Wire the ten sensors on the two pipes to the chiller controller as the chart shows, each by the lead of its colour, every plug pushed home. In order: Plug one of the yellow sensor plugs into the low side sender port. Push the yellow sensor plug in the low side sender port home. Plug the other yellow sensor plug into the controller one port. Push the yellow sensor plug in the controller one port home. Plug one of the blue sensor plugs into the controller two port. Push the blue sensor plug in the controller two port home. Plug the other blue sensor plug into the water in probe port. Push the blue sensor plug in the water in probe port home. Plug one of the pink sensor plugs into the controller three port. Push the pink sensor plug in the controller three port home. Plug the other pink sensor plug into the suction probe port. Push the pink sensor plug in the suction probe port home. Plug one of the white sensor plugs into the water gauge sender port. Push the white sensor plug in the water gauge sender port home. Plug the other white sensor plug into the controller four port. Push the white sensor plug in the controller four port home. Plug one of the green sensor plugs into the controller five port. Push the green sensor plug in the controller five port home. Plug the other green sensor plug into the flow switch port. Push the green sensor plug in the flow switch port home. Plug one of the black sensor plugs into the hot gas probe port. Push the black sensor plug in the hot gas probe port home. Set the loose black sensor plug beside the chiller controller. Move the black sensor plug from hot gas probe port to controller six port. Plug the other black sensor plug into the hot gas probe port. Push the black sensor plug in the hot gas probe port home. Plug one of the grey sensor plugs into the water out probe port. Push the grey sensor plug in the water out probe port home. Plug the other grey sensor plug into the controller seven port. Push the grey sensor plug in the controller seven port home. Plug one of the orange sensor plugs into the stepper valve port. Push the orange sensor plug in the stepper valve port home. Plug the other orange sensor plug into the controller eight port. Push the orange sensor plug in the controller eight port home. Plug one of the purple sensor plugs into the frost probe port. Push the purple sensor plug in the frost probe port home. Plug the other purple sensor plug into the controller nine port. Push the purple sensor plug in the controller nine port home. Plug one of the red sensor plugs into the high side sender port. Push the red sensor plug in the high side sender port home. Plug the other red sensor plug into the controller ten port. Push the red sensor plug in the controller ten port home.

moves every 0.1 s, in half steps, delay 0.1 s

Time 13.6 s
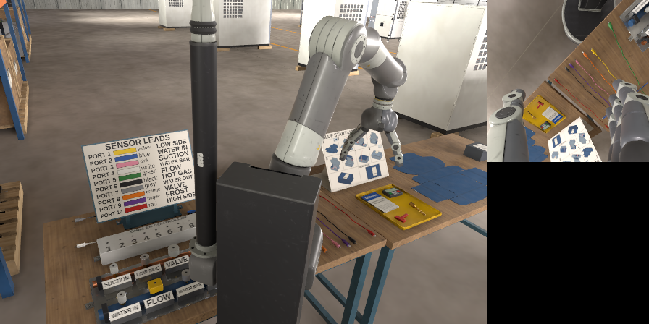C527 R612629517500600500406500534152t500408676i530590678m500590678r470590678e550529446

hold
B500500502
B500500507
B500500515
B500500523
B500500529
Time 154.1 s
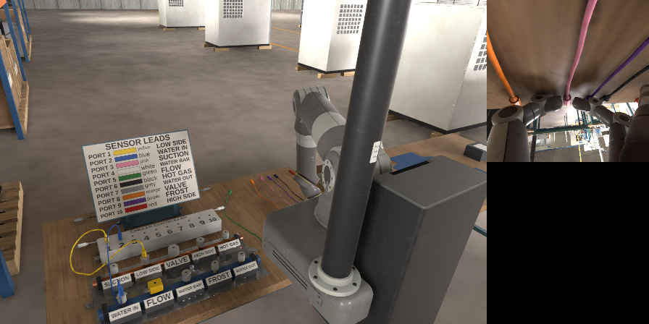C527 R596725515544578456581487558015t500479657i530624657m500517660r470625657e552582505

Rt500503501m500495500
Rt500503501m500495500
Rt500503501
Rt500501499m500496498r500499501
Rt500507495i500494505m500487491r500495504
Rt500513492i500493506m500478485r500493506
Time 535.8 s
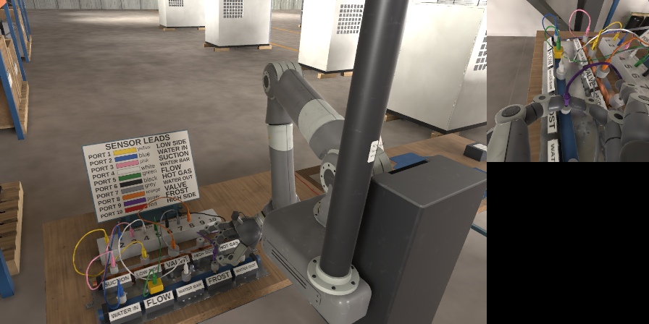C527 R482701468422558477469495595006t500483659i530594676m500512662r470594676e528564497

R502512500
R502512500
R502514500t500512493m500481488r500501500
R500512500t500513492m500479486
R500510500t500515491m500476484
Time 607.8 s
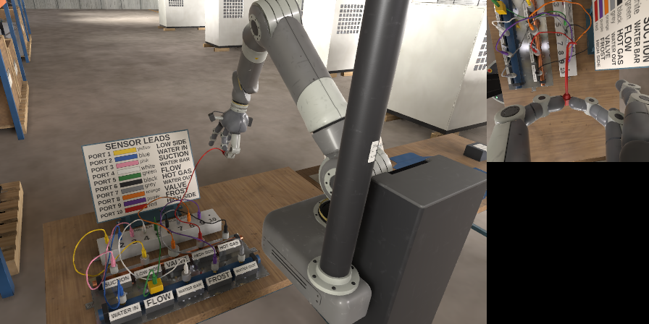C527 R484642539474597496466494594006t500482658i530594676m500512661r470594676e517520461

R431538477487504531500
R454564490487504531500e507542554
R478584502487504531500e514558571
R498598514487506531500e529572586
R514602522489506530500e540586593
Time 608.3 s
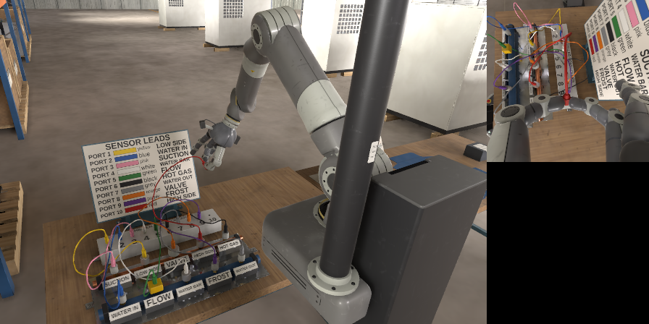C527 R467657534447584485470498595006t500482658i530594676m500512661r470594676e521533477

R520606521489506532500e548598591
R517606519489506532500e551610585
R513604518491506528500
R507598515494504521500
R504582510496504515500
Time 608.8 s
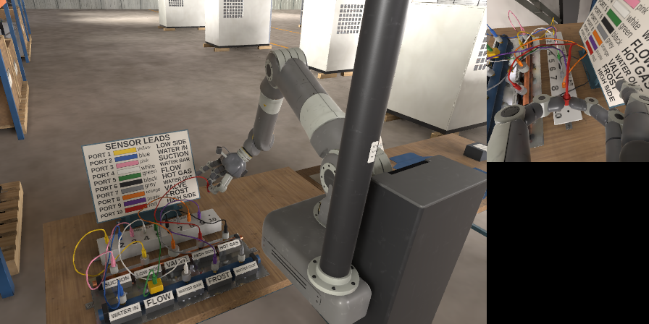C527 R471682539428567480474501596006t500482658i530594676m500512661r470594676e531556495

R501564506498504511500
R501542504
R498524502500502502500t500515490m500475483
Rt500514491i500499501m500477485r500499501
Rt500511493i500497502m500482489r500496502
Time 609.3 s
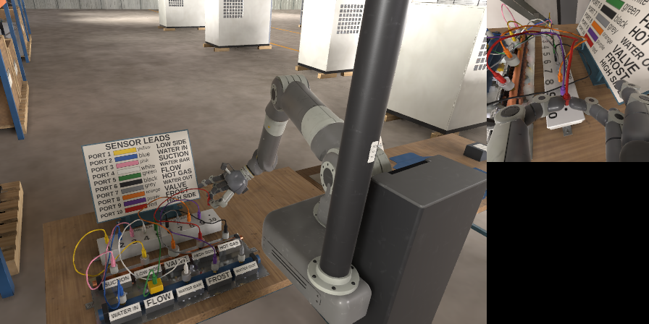C527 R470697541422560480475501597006t500482658i530594676m500512661r470594676e535573502

R502500500t500508495m500487492
Ri500499500r500499501
Rr500501499
hold
hold
R500506500i500502499r500502499
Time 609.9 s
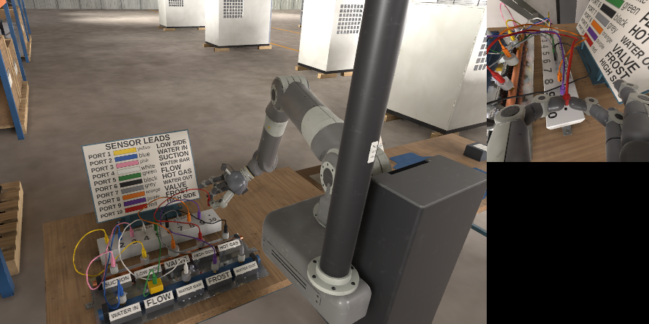C527 R471697541422560480476501597006t500482658i530592677m500512661r470592677e535573502

R500512500
R500522498498500500500
R502530498
R502530500
R502526500
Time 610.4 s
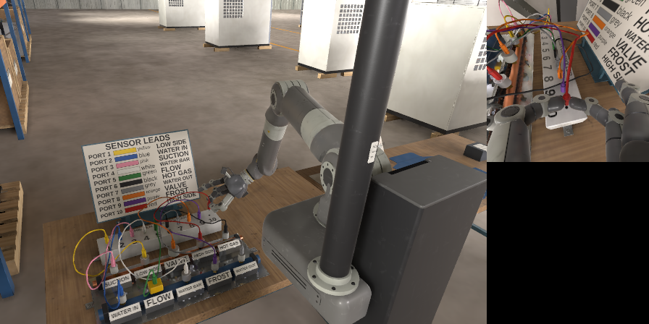C527 R471702541422560480475501597006t500482658i530594676m500512661r470594676e535577502

R500520500
R500516500
R500514500
R500512500
R502512500m500486491
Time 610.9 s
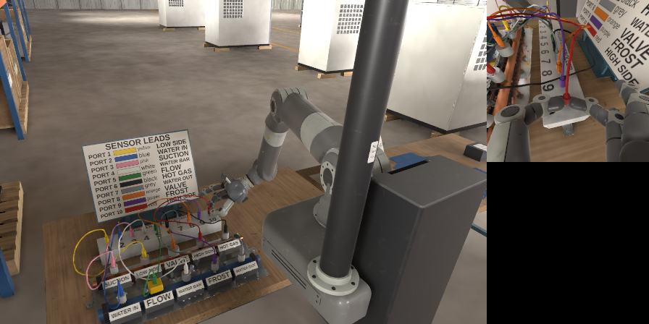C527 R471707541422559480476501597006t500482658i530594676m500512661r470594676e536583503

R502514500t500510494m500483490r500501500
R502514500t500512493m500481488
Rt500514492m500479486
R500508498t500515491m500476484
Rt500517489m500474482
